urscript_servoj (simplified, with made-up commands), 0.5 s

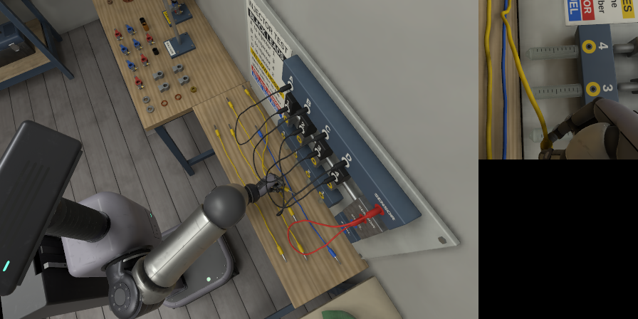R joints 115 -10 20 112 23 74 -52, 533 -30 869, 60 -38 -70, 78 46 42, 3, tips 10 28 105, 14 49 106, 5 38 54, -9 35 48. Torso joints 777. Base. Camera 342 -254 1819, 10 38 -92, 89 -44 -8
servoj([2.0060, -0.1793, 0.3530, 1.9493, 0.4098, 1.2913, -0.9072])
rq_move(247)
set_thumb([0.010, 0.028, 0.105])
set_index([0.014, 0.049, 0.106])
set_middle([0.005, 0.038, 0.054])
set_ring([-0.009, 0.035, 0.048])
set_torso([0.777])
set_base([0.000, 0.000, 0.0000])

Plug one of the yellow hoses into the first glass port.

servoj([2.0039, -0.1389, 0.2612, 1.9396, -0.0987, 1.2827, -0.6847])
rq_move(255)
set_thumb([0.013, 0.039, 0.102])
set_index([0.015, 0.039, 0.103])
set_middle([0.005, 0.037, 0.054])
